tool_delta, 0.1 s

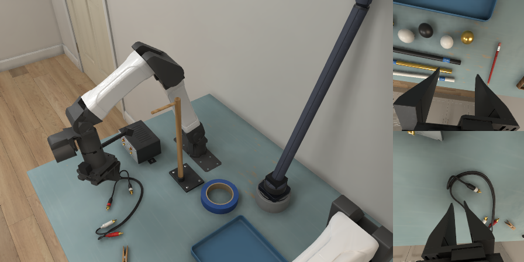R -246 784 687, 11 99 -11, 86 -15 -48, 23. L 78 719 167, -6 100 -1, 56 2 -83, 75. Camera 831, 0 66 75, 100 0 0

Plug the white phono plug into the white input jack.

R510509499498499475500 L500500500
